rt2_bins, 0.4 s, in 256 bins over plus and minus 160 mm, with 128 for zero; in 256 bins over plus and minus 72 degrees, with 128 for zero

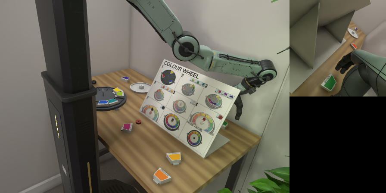R 511 -301 75, 4 -11 -99, -19 98 -11, 78, tips 19 8 149, 31 104 150, 8 105 150, -13 48 80. Base. Camera -352 -742 615, 55 68 -47, 79 -61 5

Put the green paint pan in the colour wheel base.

0 128 135 117 126 129 130 83 128 128 128 128 128 128 128 128 128 128 128 128 128 128 128
